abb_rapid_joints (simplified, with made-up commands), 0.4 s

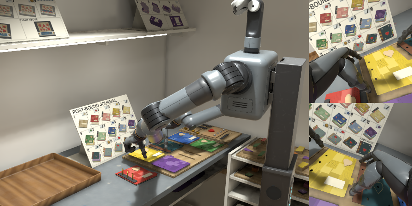R joints 11 45 -52 104 -1 -54 92, 526 -161 52, 9 25 -96, 94 -33 0, 61, tips 17 -7 124, 28 99 125, 6 44 75, -13 41 67. L joints 50 40 -89 90 16 -38 97, 568 14 51, -5 -25 -97, -99 13 2, 62, tips 17 7 123, 28 -99 125, 6 -44 75, -13 -40 67. Torso joints 778. Base. Camera -268 1542 806, 42 -87 -27, -90 -44 3
T_ROB_R: MoveAbsJ [10.8,44.5,-51.8,104.4,-1.3,-54.3,92.1], v10, fine, tool0;
T_ROB_R: g_MoveTo 61.2;
T_ROB_R: Set_thumb [16.9,-6.6,123.8];
T_ROB_R: Set_index [28.3,98.8,125.4];
T_ROB_R: Set_middle [5.6,43.5,75.0];
T_ROB_R: Set_ring [-13.1,40.6,66.5];
T_ROB_L: MoveAbsJ [50.3,40.2,-89.3,90.1,15.6,-38.0,96.9], v10, fine, tool0;
T_ROB_L: g_MoveTo 61.9;
T_ROB_L: Set_thumb [16.6,7.1,123.4];
T_ROB_L: Set_index [28.3,-99.0,125.3];
T_ROB_L: Set_middle [5.6,-43.8,74.8];
T_ROB_L: Set_ring [-13.1,-40.4,66.9];
Set_torso [777.5];
Set_base [0.0,0.0,0.0];

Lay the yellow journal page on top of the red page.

T_ROB_R: MoveAbsJ [10.8,44.4,-51.8,104.0,-1.6,-54.1,92.2], v10, fine, tool0;
T_ROB_R: g_MoveTo 61.1;
T_ROB_R: Set_thumb [17.0,-6.6,123.8];
T_ROB_R: Set_index [28.8,98.7,125.4];
T_ROB_R: Set_middle [5.6,43.6,75.1];
T_ROB_R: Set_ring [-13.2,40.6,66.6];
T_ROB_L: MoveAbsJ [50.2,40.3,-89.2,90.1,15.3,-37.9,96.9], v10, fine, tool0;
T_ROB_L: g_MoveTo 61.5;
T_ROB_L: Set_thumb [16.7,6.9,123.5];
T_ROB_L: Set_index [28.5,-98.9,125.4];
T_ROB_L: Set_middle [5.6,-43.8,74.9];
T_ROB_L: Set_ring [-13.2,-40.4,67.0];
